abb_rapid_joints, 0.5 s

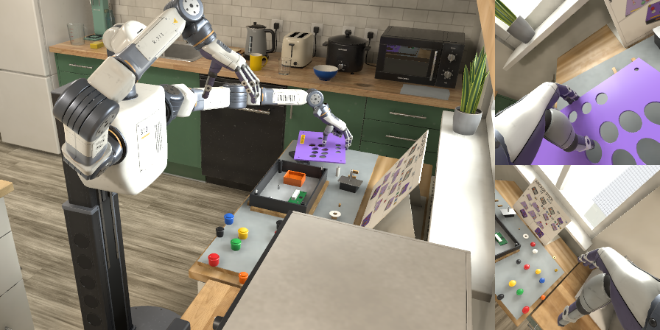R joints 143 40 -86 100 110 -94 51, 420 -120 519, 0 0 -100, 97 26 0, 96, tips 15 -12 123, 21 106 124, 4 106 125, -13 107 122, -28 104 102. L joints 64 67 -60 46 89 -52 -17, 605 674 76, 1 0 -100, -99 -17 -1, 76, tips 16 -2 125, 23 -93 126, 6 -94 125, -9 -41 57, -21 -41 52. Torso joints 702. Camera 796 -1181 897, -26 85 -45, 95 31 2
T_ROB_R: MoveAbsJ [142.8,39.9,-86.1,100.1,109.7,-94.3,50.9], vmax, fine, tool0;
T_ROB_R: g_MoveTo 96.0;
T_ROB_R: Set_thumb [15.0,-12.0,123.1];
T_ROB_R: Set_index [21.1,105.6,124.2];
T_ROB_R: Set_middle [4.0,106.3,125.3];
T_ROB_R: Set_ring [-12.5,106.7,121.6];
T_ROB_R: Set_little [-28.1,104.4,102.2];
T_ROB_L: MoveAbsJ [64.4,66.7,-59.7,46.5,88.8,-51.6,-16.9], vmax, fine, tool0;
T_ROB_L: g_MoveTo 75.8;
T_ROB_L: Set_thumb [15.8,-2.4,125.3];
T_ROB_L: Set_index [22.9,-92.9,125.8];
T_ROB_L: Set_middle [6.3,-93.5,124.9];
T_ROB_L: Set_ring [-9.5,-41.0,57.0];
T_ROB_L: Set_little [-21.2,-40.5,52.1];
Set_torso [701.5];

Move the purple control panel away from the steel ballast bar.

T_ROB_R: MoveAbsJ [142.8,40.0,-86.0,100.2,109.7,-94.2,50.9], vmax, fine, tool0;
T_ROB_L: MoveAbsJ [68.9,56.8,-60.1,27.9,83.1,-49.3,-15.6], vmax, fine, tool0;
T_ROB_L: g_MoveTo 60.9;
T_ROB_L: Set_thumb [19.0,-61.0,109.7];
T_ROB_L: Set_index [21.5,-62.7,123.9];
T_ROB_L: Set_middle [5.8,-61.8,118.9];
T_ROB_L: Set_ring [-10.3,-42.8,55.9];
T_ROB_L: Set_little [-21.0,-41.0,51.6];
